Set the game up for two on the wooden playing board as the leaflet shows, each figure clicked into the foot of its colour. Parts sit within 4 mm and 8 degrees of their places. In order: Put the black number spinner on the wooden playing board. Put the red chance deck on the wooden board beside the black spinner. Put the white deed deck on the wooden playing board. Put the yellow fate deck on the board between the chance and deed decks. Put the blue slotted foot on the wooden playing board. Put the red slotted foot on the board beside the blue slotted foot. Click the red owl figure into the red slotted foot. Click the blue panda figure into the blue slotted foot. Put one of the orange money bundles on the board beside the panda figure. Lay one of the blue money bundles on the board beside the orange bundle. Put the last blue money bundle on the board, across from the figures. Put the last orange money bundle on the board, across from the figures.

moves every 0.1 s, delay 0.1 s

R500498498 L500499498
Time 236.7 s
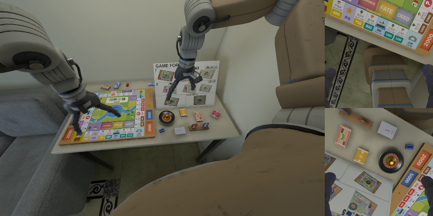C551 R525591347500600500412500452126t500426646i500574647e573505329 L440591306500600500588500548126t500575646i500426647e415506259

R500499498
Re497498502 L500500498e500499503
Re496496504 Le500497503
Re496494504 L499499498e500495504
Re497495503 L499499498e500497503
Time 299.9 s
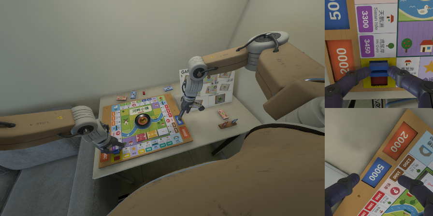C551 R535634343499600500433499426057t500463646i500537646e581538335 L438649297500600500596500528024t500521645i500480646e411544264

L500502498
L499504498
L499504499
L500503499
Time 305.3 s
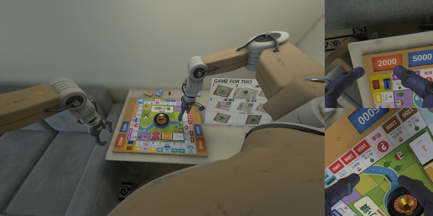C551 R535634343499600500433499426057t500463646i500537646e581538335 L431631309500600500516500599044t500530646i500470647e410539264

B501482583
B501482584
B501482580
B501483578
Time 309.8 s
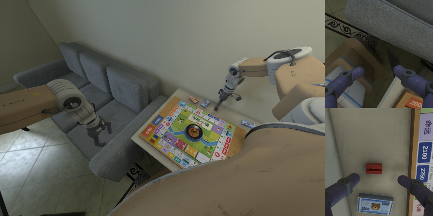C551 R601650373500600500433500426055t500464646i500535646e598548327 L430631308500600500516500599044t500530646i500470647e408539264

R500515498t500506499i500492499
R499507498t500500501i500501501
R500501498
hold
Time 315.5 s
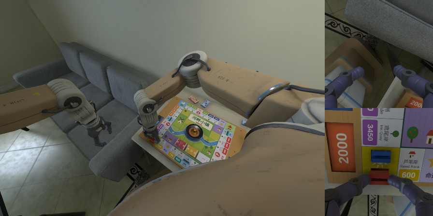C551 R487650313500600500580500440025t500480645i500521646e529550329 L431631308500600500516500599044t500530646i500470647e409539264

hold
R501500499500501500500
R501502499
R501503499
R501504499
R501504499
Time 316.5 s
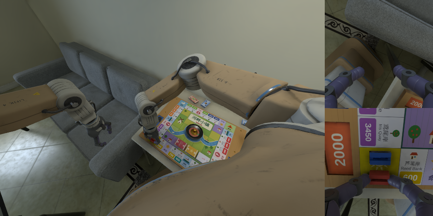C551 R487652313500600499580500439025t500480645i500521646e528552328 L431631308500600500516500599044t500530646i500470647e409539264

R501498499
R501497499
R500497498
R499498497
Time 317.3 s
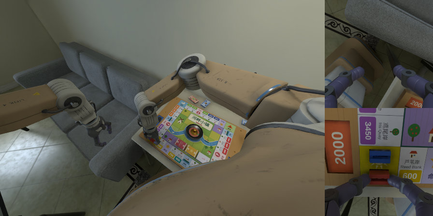C551 R487652312500600500580500439025t500480645i500521646e528552328 L431631308500600500516500599044t500530646i500470647e409539264

hold
hold
Rt500505499i500491498
Rt500501500i500499500
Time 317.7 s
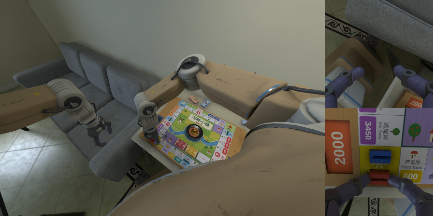C551 R487652312500600500580500439025t500480646i500521646e528552328 L431631308500600500516500599044t500530646i500470647e409539264

Rt500498500i500502500
Rt500496500i500504500
Rt500496500i500504500
hold
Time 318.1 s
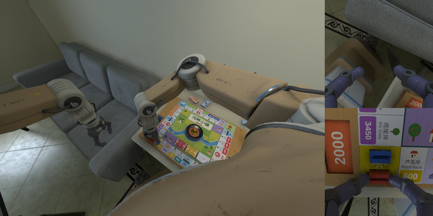C551 R487652312500600500580500439031t500476646i500524647e528552328 L431631308500600500516500599044t500530646i500470647e409539264

R501499499t500498500i500502500
hold
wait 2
R500490499t500497500i500504500
R500481499i500505500
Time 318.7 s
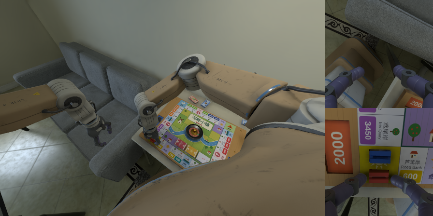C551 R487652312500600499580500439036t500473646i500526647e528551328 L431631308500600500516500599044t500530646i500470647e409539264

R500472499i500503500e501479504
R501467499t500499500
R501464499
R500467499
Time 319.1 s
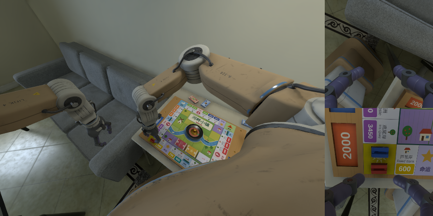C551 R487640312499600500580500439043t500470646i500530647e529542330 L431631308500600500516500599044t500530646i500470647e409539264

R500479499
hold
hold
hold
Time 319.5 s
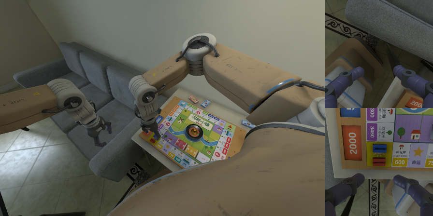C551 R487634312500600500580500439043t500470646i500530647e530539331 L431631308500600500516500599044t500530646i500470647e409539264

R501499499
hold
B499500495
B498499487
B497499477
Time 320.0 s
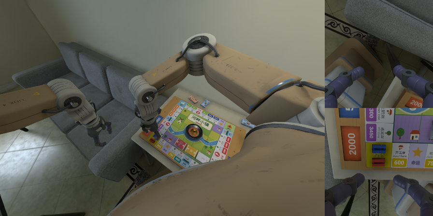C551 R487634312500600500580500439043t500470646i500530647e530539331 L431631308500600500516500599044t500530646i500470647e410539264

B496498467
B495498457
B494497449
B492497441
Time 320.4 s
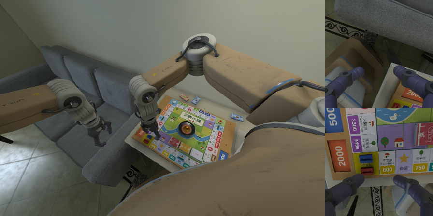C551 R487634312500600500580500439043t500470646i500530647e530539331 L431631308500600500516500599044t500530646i500470647e409539264

B491497433
B491497429
B490496424
B489496419
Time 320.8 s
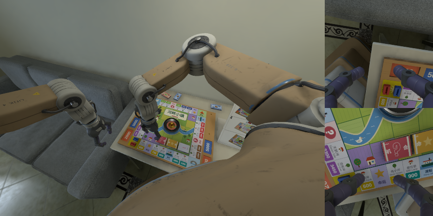C551 R487634312500600500580500439043t500470646i500530647e530539331 L431631308500600500516500599044t500530646i500470647e410539264

B489496416
B489496414
B489496416
B489497416
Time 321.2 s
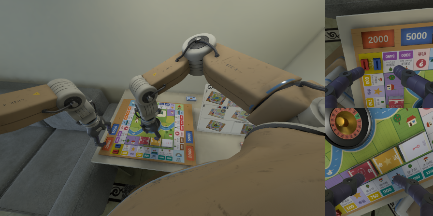C551 R487634312500600499580500439043t500470646i500530647e530539331 L431631308500600500516500599044t500530646i500470647e409539264

B489497419
B490496420
B491496427
B491497433
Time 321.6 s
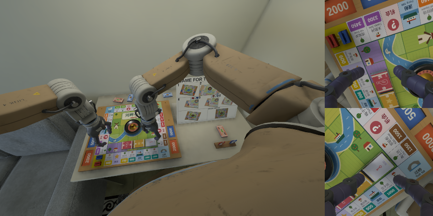C551 R487634313500600500580500439043t500470646i500530647e530539331 L431631308500600500516500599044t500530646i500470647e409539264

B491497438
B493497446
B494498454
B495499463
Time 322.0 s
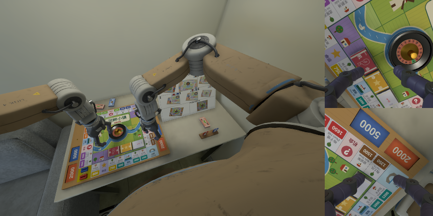C551 R487634313500600500580500439043t500470646i500530647e530539331 L431631308500600500516500599044t500530646i500470647e409539264

B497499473
B498499483
hold
B500499494
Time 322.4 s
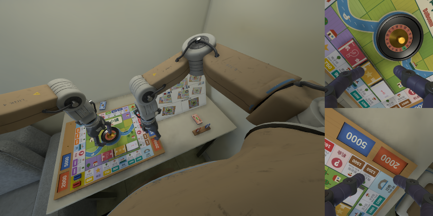C551 R487634313500600499580500439043t500470646i500530647e530539331 L431631308500600500516500599044t500530646i500470647e409539264

B500498488
B500497477
B499496467
B499494457
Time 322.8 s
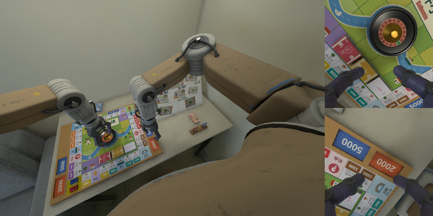C551 R487634313500600500580500439043t500470646i500530647e530539331 L431631308500600500516500599044t500530646i500470647e410539264

B499493449
B498492441
B498491433
B498490429
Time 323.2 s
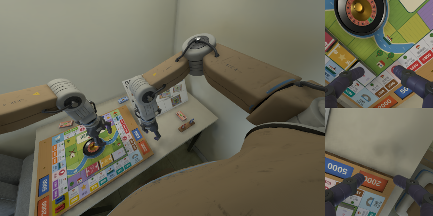C551 R487634312500600500580500439043t500470646i500530647e530539331 L431631308500600500516500599044t500530646i500470647e410539264

B498490424
B498489420
B497488415
B497488414
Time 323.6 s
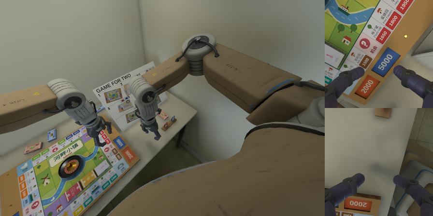C551 R487634312500600500580500439043t500470646i500530647e530539331 L431631308500600500516500599044t500530646i500470647e410539264

B497488414
B498489416
B498489417
B498490422
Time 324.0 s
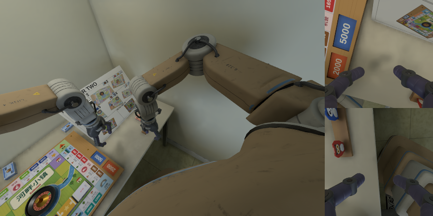C551 R487634312500600499580500439043t500470646i500530647e530539331 L431631308500600500516500599044t500530646i500470647e409539264

B498490426
B498490430
B498491438
B498492445
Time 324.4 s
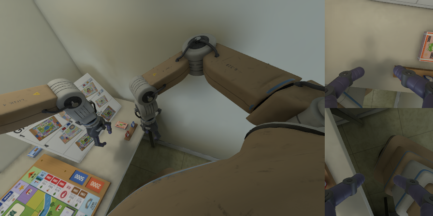C551 R487634312500600499580500439043t500470646i500530647e530539330 L431631308500600500516500599044t500530646i500470647e409539264

B499494453
B499495463
B499496473
B499497481
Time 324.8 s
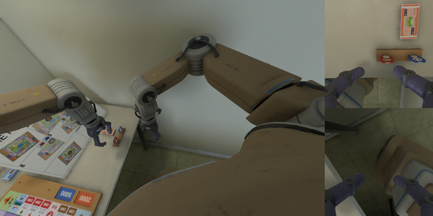C551 R487634312500600499580500439043t500470646i500530647e530539331 L431631308500600500516500599044t500530646i500470647e409539264

hold
hold
hold
L499510500 B500500500
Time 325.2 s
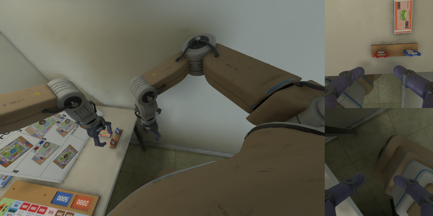C551 R487634313500600500580500439043t500470646i500530647e530539331 L431631308500600500516500599044t500530646i500470647e409539264

L499521502
L499527503
L498527502
L499525500
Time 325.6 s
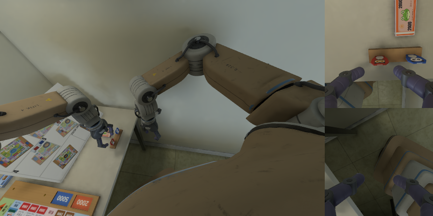C551 R487634312500600500580500439043t500470646i500530647e530539331 L430641309500600500516500599044t500530646i500470647e413546265

L500522499
L501513498
hold
L500499498
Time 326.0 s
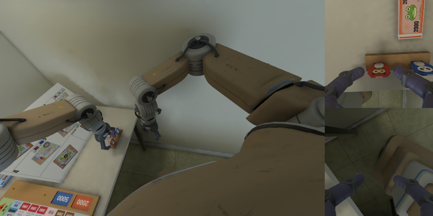C551 R487634312500600500580500439043t500470646i500530647e530539331 L430648309500600500516500599044t500530646i500470647e415550265

hold
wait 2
Lt500495500i500505500
hold
Lt500496500i500505500
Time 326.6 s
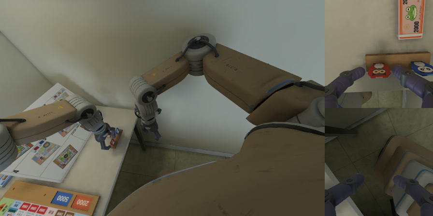C551 R487634313500600500580500439043t500470646i500530647e530539331 L430648310500600500516500599037t500526646i500474647e415550265

Lt500496500i500505500
Lt500496500i500505500
Lt500499500i500501500
Lt500498499i500505498
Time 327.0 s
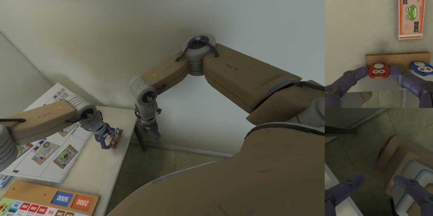C551 R487634313500600500580500439043t500470646i500530647e530539331 L430648310500600500516500599031t500524646i500476647e415550265

Lt500494498i500510497
hold
Lt500493498
hold
hold
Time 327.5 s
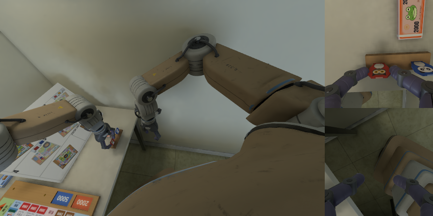C551 R487634313500600500580500439043t500470646i500530647e530539331 L430648310500600500516500599029t500523646i500478646e415550265

L500490499t500490497i500515495
L500479499t500485495i500521492
L500466498i500522492
L498458495500501500500t500485495
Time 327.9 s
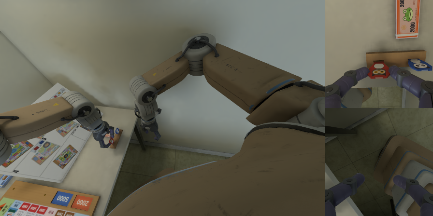C551 R487634312500600500580500439043t500470646i500530647e530539331 L430640309500600501516500599028t500523645i500478646e412545265

L490458490500507500500
L482463483500514500500
L473476476499518500500
L468488471499518500500
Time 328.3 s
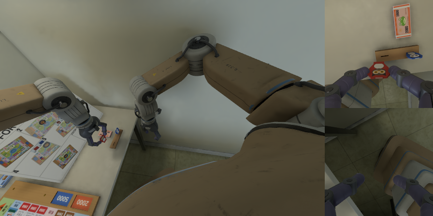C551 R487634313500600500580500439043t500470646i500530647e530539331 L423627304500600501531499595028t500523646i500478646e401535260

L464495468499518500500
L465498468499519500500
L465499469500519500500
L465499469500518500500
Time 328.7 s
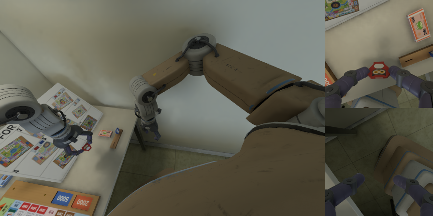C551 R487634313500600500580500439043t500470646i500530647e530539331 L408626291500600501556499583028t500523646i500478646e387532248

L465499469499518500500
L466498470499518500500
L466499469499518500500
L465499469500518500500e483493469
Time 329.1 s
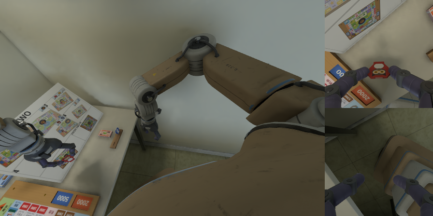C551 R487634313500600500580500439043t500470646i500530647e530539331 L394626279500600500575500566028t500523646i500478646e377530235

L465498469500519500500
L468498471500518500500
L480498481499511501500
L494499493499504501500
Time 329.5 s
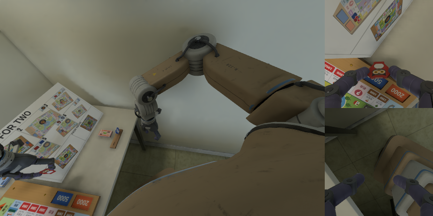C551 R487633313500600500580500439043t500470646i500530647e531538331 L381626269501600500588499547028t500523646i500478646e372527223

L501498500
hold
hold
hold
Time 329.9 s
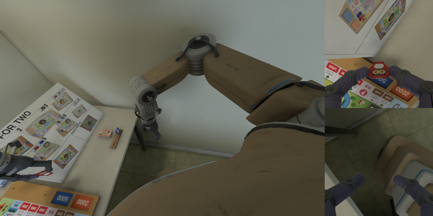C551 R487633313500600500580500439043t500470646i500530647e530538331 L381626269500600500588500547028t500523646i500478646e372527223

hold
L502498500
hold
hold
hold
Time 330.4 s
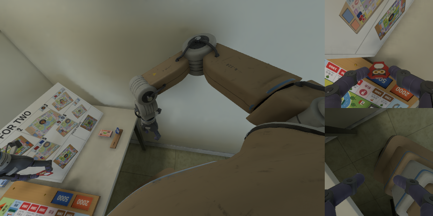C551 R487633313500600500580500439043t500470646i500530647e530538331 L381625269500600500588500547028t500523646i500478646e372527223

B500500502
B499500509
B497500520
B495501531
B494501541
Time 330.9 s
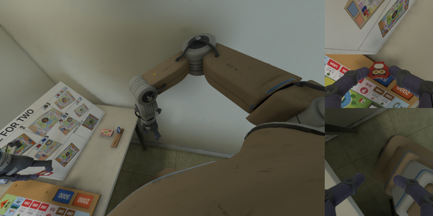C551 R487633312500600499580500439043t500470646i500530647e529538331 L381625268500600500588500547028t500523646i500478646e372527221

B493501550
B492501559
B490501567
B489501573
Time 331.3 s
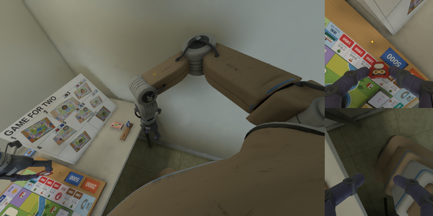C551 R487633313500600500580500439043t500470646i500530647e528538331 L381625269500600500588500547028t500523646i500478646e372527219

B489501577
B489501581
B488501584
B487502585
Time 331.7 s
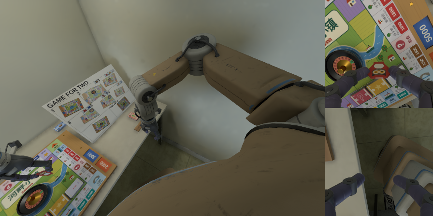C551 R487633313500600500580500439043t500470646i500530647e527538331 L381625269500600500588500547028t500523646i500478646e372527218

B488502583
B488501582
B489501578
B490501572
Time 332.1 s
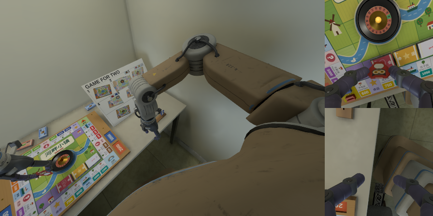C551 R487633313500600500580500439043t500470646i500530647e528538331 L381626269500600500588500547028t500523646i500478646e372527219

B491501565
B491501558
B493501549
B494501540
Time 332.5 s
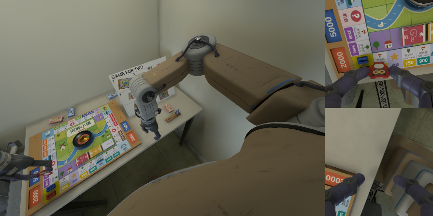C551 R487633313500600500580500439043t500470646i500530647e529538331 L381625269500600500588500547028t500523646i500478646e372527221

B496500530
B497500519
hold
hold
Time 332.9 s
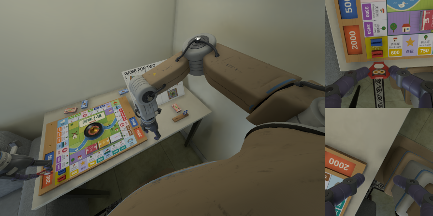C551 R487633313500600500580500439043t500470646i500530647e530539331 L381625269500600500588500547028t500523646i500478646e372527223

hold
hold
hold
R519499515500489500500 L501498498
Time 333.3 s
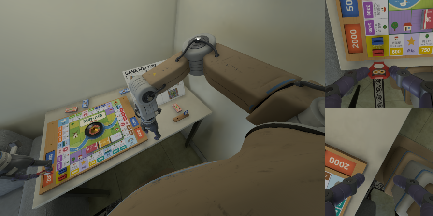C551 R487633313500600500580500439043t500470646i500530647e530538331 L381625269500600500588500547028t500523646i500478646e372527223

R536499530500479500500 L501498497500499500500
R545499538500474500500
R546498539500473500500
R544499538500473500500
